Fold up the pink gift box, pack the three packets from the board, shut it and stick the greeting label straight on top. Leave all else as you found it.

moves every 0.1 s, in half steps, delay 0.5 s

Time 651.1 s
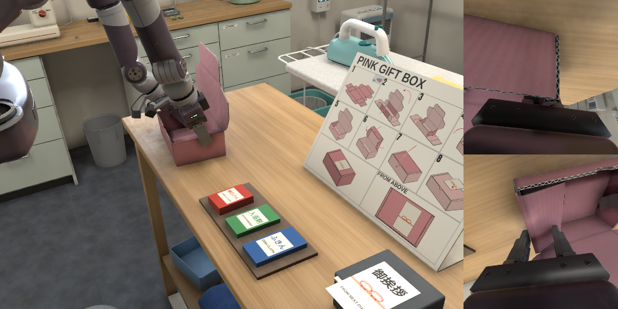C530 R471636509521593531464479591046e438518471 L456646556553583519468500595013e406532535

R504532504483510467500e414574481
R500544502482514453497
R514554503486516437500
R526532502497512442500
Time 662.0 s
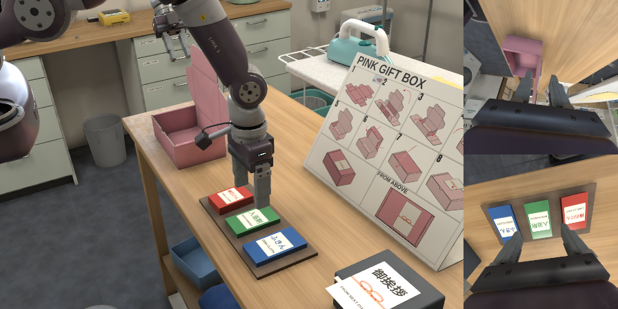C530 R500632434500600500456500590078e462515429 L454602574526580445591500542035e396526559

hold
R498500498
R500528496502502500500
R499564494
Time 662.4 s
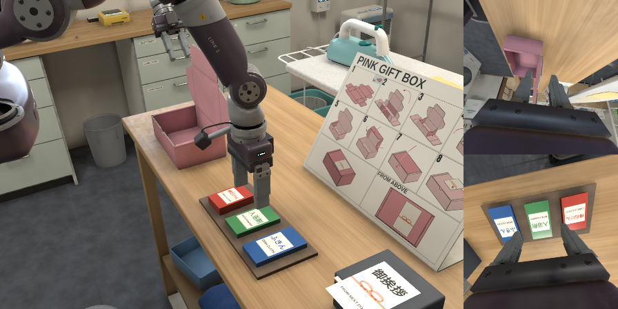C530 R500631434500600500456500590078e462514429 L453602574526580445591500542035e396525559

R499574494500502500500
R500564496
R498538498
R498512500500500498474
hold
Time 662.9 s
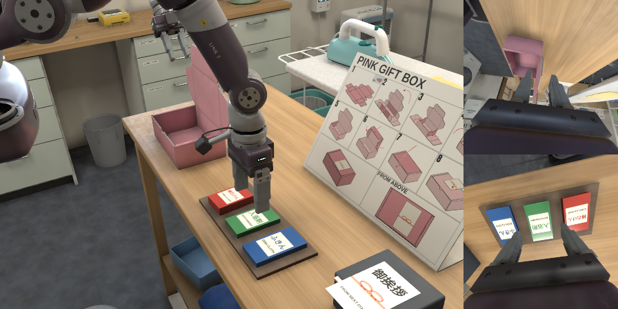C530 R500636434500600500457500590078e463516429 L453602574526580445591500542035e396525559

R498498500
hold
R498496500
R498454500502500500492
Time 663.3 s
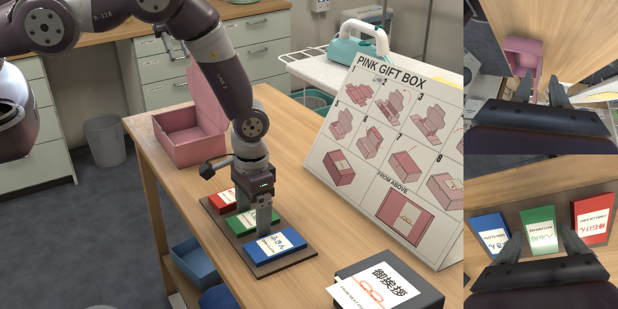C530 R500647433499600500458500591078e466528429 L453602574526580445591500542035e396525559

R496402502
R480388528500500500500
R463406561
R450442591
R443474609
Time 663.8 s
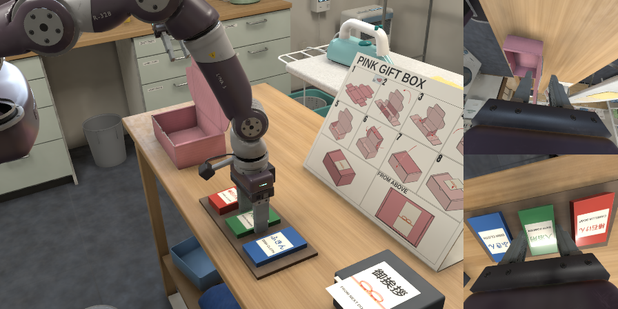C530 R500647433500600500458500591058e466528429 L453602574526580445591500542035e396525559

R438490618500502502500
R438490618
R436490618
R438492616
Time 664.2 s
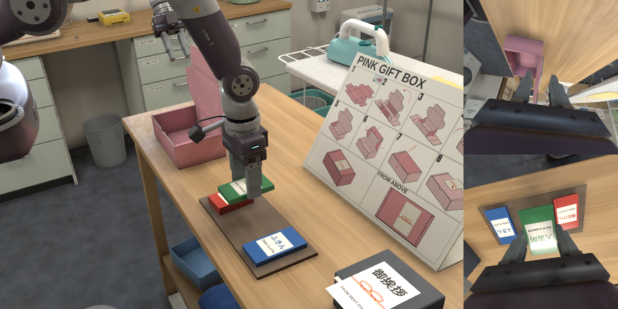C530 R496625442501600500458500591058e457507436 L453602574526580445591500542035e396526560

R440494618
R442496621502502502500
R447500623
R453502625
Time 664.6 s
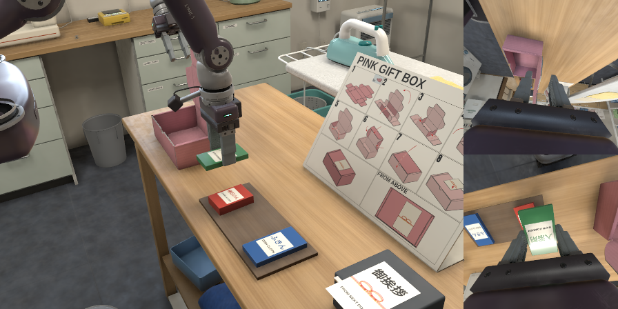C530 R485623464501600499459501591058e451505449 L453602574526580445591500542035e396526560

R455504626
R457506624
R457506624
R456506622
